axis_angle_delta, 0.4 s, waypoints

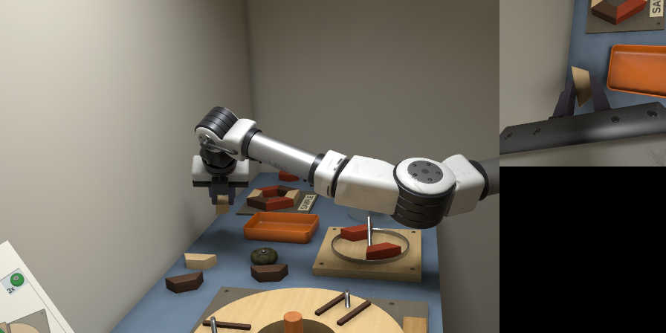R 879 275 99, 42 -43 -80, -80 -59 -10, 25. Camera 163 1063 467, 60 -75 -27, -79 -60 -9

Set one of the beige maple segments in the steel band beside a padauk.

position: -14.9 -2.6 0.7; rotation: 0.70 -0.56 -0.44 11.7; gripper: 1.6
